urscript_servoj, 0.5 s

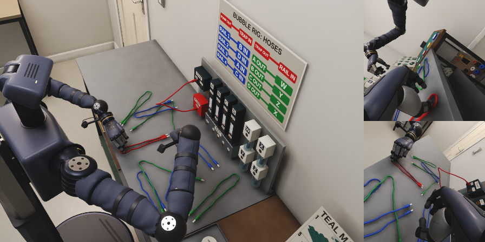R joints 77 75 -68 116 106 -65 -38, 458 -258 176, 13 -4 -99, 28 96 0, 12, tips 18 28 106, 17 66 108, 7 44 74, -10 40 66, -21 39 59. L joints 47 53 -77 122 108 -32 -78, 346 15 26, 16 -51 -84, 34 83 -44, 16, tips 15 -25 124, 15 -69 125, 6 -43 74, -10 -40 66, -21 -39 60. Torso joints 672. Base. Camera -78 -871 1157, 47 53 -71, 75 -66 0
servoj([1.3523, 1.3067, -1.1917, 2.0286, 1.8533, -1.1414, -0.6566]) # right
rq_move(223) # right
set_thumb([0.018, 0.028, 0.106]) # right
set_index([0.017, 0.066, 0.108]) # right
set_middle([0.007, 0.044, 0.074]) # right
set_ring([-0.010, 0.040, 0.066]) # right
set_little([-0.021, 0.039, 0.059]) # right
servoj([0.8221, 0.9240, -1.3461, 2.1265, 1.8902, -0.5586, -1.3633]) # left
rq_move(213) # left
set_thumb([0.015, -0.025, 0.124]) # left
set_index([0.015, -0.069, 0.125]) # left
set_middle([0.006, -0.043, 0.074]) # left
set_ring([-0.010, -0.040, 0.066]) # left
set_little([-0.021, -0.039, 0.060]) # left
set_torso([0.672])
set_base([0.000, 0.000, 0.0000])

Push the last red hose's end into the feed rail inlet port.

servoj([1.3509, 1.3068, -1.1926, 2.0284, 1.8527, -1.1398, -0.6576]) # right
set_little([-0.022, 0.039, 0.060]) # right
servoj([0.9380, 0.9940, -1.3141, 2.1968, 1.9039, -0.6164, -1.2726]) # left
rq_move(211) # left
set_thumb([0.015, -0.024, 0.125]) # left
set_middle([0.006, -0.044, 0.074]) # left
set_little([-0.021, -0.039, 0.059]) # left
set_base([0.000, 0.000, -0.0001])
